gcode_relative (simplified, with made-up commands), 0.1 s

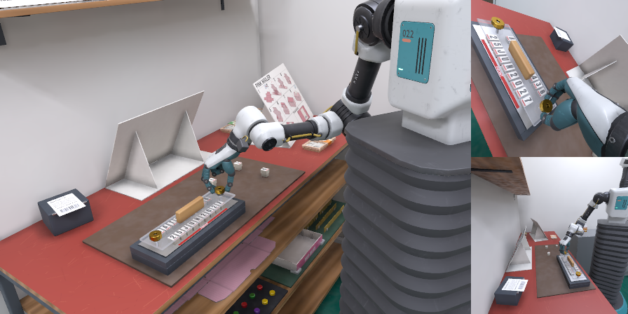R 377 -387 89, -1 -1 -100, 90 -43 -1, 27, tips 16 27 124, 24 69 125, 6 67 124, -10 42 56, -22 41 51. Base. Camera 641 618 637, -28 -87 -40, -94 33 -7

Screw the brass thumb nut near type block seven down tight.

G91 G1 X-0.3 Y-0.5 Z0.1 A-0.1 B0.1 C9.9 S26.9
M100 (thumb) 0.1 -1.5 0.1
M100 (ring) 0.1 0.1 1.1
M100 (little) -0.3 0.0 1.0
